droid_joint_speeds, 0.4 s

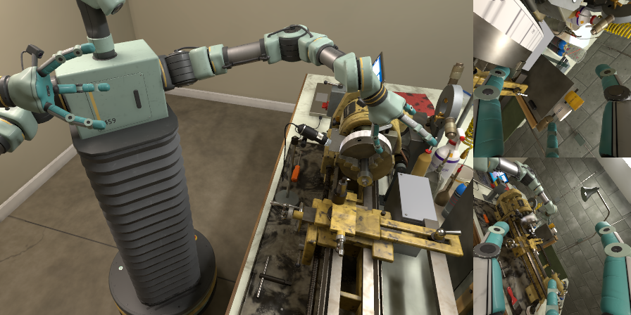R joints 71 42 -18 138 -102 68 -111, 348 -55 631, 25 97 -7, 88 -19 44, 142, tips 0 -82 147, 71 41 147, -71 41 147. L joints 121 63 -121 75 87 -89 -22, 578 663 421, 37 60 -71, -55 76 35, 142, tips 0 82 147, 70 -41 147, -71 -41 147. Torso joints 471. Camera 997 -73 930, -69 35 -64, 46 89 -1

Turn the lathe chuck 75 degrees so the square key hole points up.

[0.00, 0.00, 0.00, 0.00, 0.00, 0.00, 0.00, 0.00, 0.000, 0.000, 0.000, 0.000, 0.000, 0.000, 0.000, 0.000, 0.000, -0.11, -0.06, 0.02, -0.20, -0.03, 0.16, -0.13, 0.00, 0.000, 0.000, 0.000, 0.000, 0.000, 0.000, 0.000, 0.000, 0.000, 0.000]
